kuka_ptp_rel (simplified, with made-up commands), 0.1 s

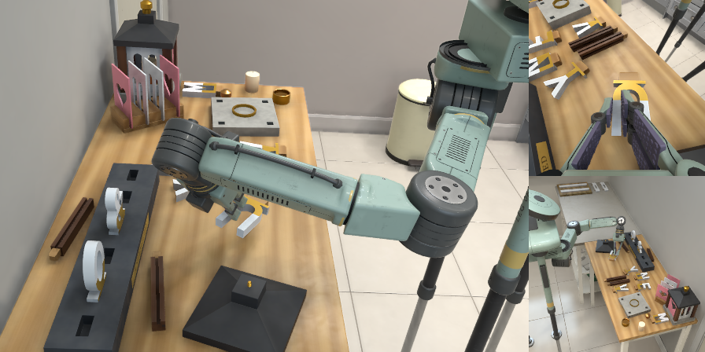R joints -71 88 81 87 -127 -105 -81, 655 130 880, -30 -55 -78, -85 53 -4, 12. Torso joints 609. Base. Camera 673 947 1489, -7 -83 -55, -100 4 7

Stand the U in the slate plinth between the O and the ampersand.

PTP_REL {A1 -0.63, A2 0.13, A3 -1.38, A4 0.85, A5 1.88, A6 1.63, A7 2.89}
GRIP(0.0)
SET_torso({t1 1.2})
